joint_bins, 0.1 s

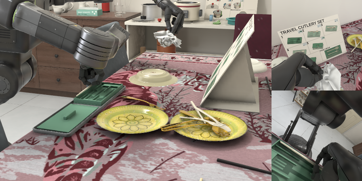R joints 75 22 -91 107 106 -80 -81, 269 -10 777, 0 0 -100, -95 30 0, 0, tips 18 36 106, 19 53 108, 6 45 65, -10 42 57, -22 41 52. L joints 92 50 -81 91 93 -53 31, 579 154 954, -13 -41 -90, -95 30 0, 0, tips 18 -42 125, 26 -51 126, 8 -48 126, -10 -43 56, -22 -42 51. Torso joints 227. Base. Camera 479 -1302 1197, -3 95 -32, 100 3 -1

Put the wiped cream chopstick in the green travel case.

128 128 128 128 128 128 128 0 128 128 128 128 128 128 128 128 128 128 128 128 128 128 128 128 128 128 128 128 128 128 0 128 128 128 128 128 128 128 128 128 128 128 128 128 128 128 128 128 128 128
